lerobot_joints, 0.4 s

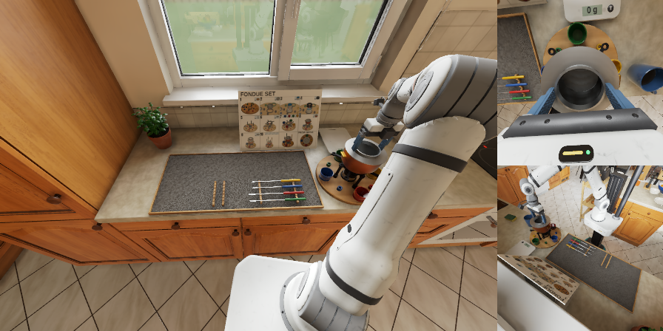R joints 24 29 88 1 63 -35, 580 -234 203, 0 1 -100, 18 -98 -1, 95. Torso joints 558. Base. Camera 2 160 687, 66 9 -75, 13 -99 0
{"j1.pos": 24.5, "j2.pos": 28.5, "j3.pos": 88.5, "j4.pos": 0.7, "j5.pos": 63.2, "j6.pos": -35.1, "grip.pos": 87, "t1.pos": 557.7, "forward.pos": 0.0, "left.pos": 0.0, "turn_left.pos": 0.0}

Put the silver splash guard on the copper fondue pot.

{"j1.pos": 24.3, "j2.pos": 28.7, "j3.pos": 88.7, "j4.pos": 0.3, "j5.pos": 62.6, "j6.pos": -34.7, "grip.pos": 100, "t1.pos": 557.6, "forward.pos": 0.1, "left.pos": 0.0, "turn_left.pos": 0.0}
